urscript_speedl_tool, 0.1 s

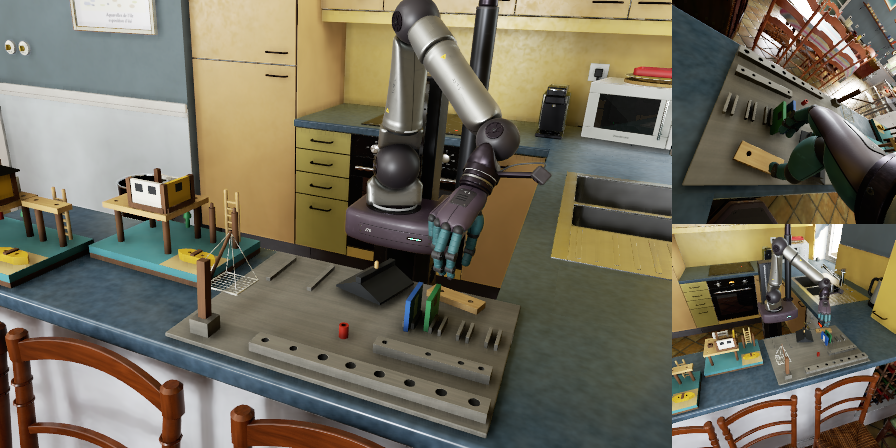R 228 408 866, -1 100 0, -69 -1 -72, 49, tips 15 15 125, 24 79 126, 7 79 125, -10 40 66, -21 39 60. Base. Camera 496, 1 36 93, 100 -3 0

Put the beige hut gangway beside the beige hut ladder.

speedl(in_tool([0.055, -0.023, 0.087, 0.01, -0.01, -0.11]), a=5)
rq_move(124)
set_thumb([0.000, 0.000, 0.000])
set_index([0.000, 0.000, 0.000])
set_middle([0.000, 0.000, 0.000])
set_ring([0.000, 0.000, 0.000])
set_little([0.000, 0.000, 0.000])
set_base([0.000, 0.000, 0.00])
